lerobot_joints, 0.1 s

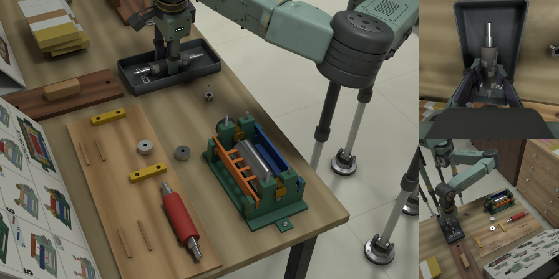R joints -17 103 83 109 73 85 -70, 576 -322 812, -5 -13 -99, 39 91 -14, 29. Torso joints 529. Camera 1224 328 1514, -54 -44 -72, -65 76 2
{"j1.pos": -17.1, "j2.pos": 103.0, "j3.pos": 83.0, "j4.pos": 108.6, "j5.pos": 72.8, "j6.pos": 85.0, "j7.pos": -69.7, "grip.pos": 24, "t1.pos": 528.7}

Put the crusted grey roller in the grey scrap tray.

{"j1.pos": -17.1, "j2.pos": 103.0, "j3.pos": 83.0, "j4.pos": 108.7, "j5.pos": 72.8, "j6.pos": 85.0, "j7.pos": -69.7, "grip.pos": 37, "t1.pos": 528.7}
